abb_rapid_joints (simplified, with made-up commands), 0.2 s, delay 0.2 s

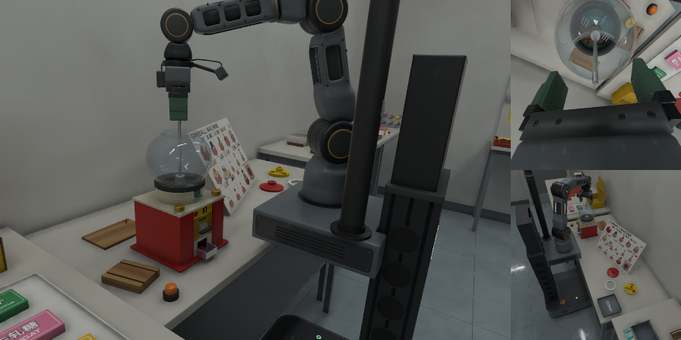R joints -43 6 100 0 74 0, 351 274 360, -1 0 -100, -69 73 0, 94. Torso joints 475. Base. Camera -221 855 464, 50 -82 -29, -85 -53 5
MoveAbsJ [-43.1,5.8,100.3,0.2,74.4,-0.2], v10, fine, tool0;
g_MoveTo 93.7;
Set_torso [475.1];
Set_base [0.0,0.0,0.0];

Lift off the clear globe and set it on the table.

MoveAbsJ [-43.1,7.3,104.9,0.2,68.1,-0.3], v100, fine, tool0;
